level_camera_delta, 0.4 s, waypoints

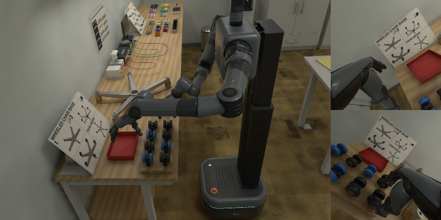R -74 929 1178, -1 100 -6, -100 -1 7, 67, tips 17 5 124, 27 88 125, 6 89 125, -13 40 67. L -246 787 881, 0 100 0, 100 0 -1, 96, tips 17 13 122, 29 -106 123, 6 -107 125, -18 -107 121. Base. Camera 1032, -5 60 80, 100 9 0

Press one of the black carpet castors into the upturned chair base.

R501548498498501498497t500502500i500497500m500497500r500500500 L500500500 B500500500
